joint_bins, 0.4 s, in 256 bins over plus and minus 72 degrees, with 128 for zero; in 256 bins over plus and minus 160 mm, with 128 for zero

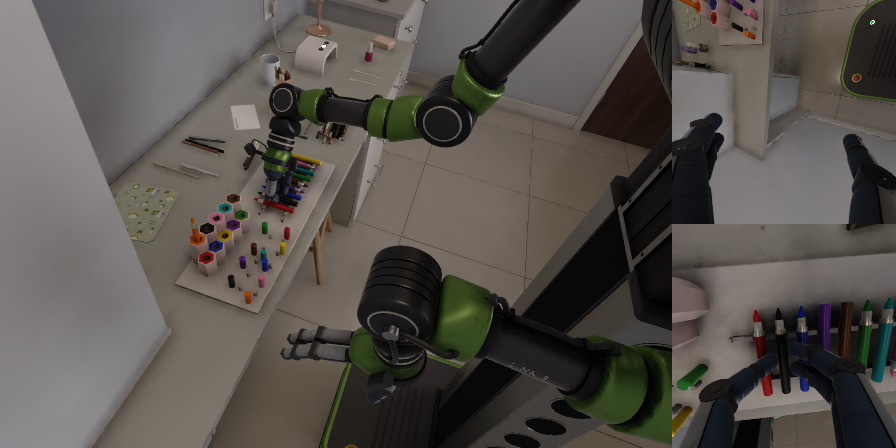R joints 8 12 66 36 -84 75, 527 -228 40, 3 -7 -100, 0 -100 7, 12, tips 0 -15 146, 12 14 147, -12 14 147. L joints 1 -42 140 0 -110 0, 246 222 206, 47 0 -88, -88 0 -47, 126, tips 0 75 145, 12 -74 147, -12 -74 147. Torso joints 740. Base. Camera 231 463 785, 13 -65 -75, -95 -31 11

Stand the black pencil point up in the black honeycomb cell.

128 129 124 128 130 126 18 128 129 128 128 125 128 128 125 128 128 128 128 128 128 128 255 128 128 128 128 128 128 128 128 128 128 128 128 128
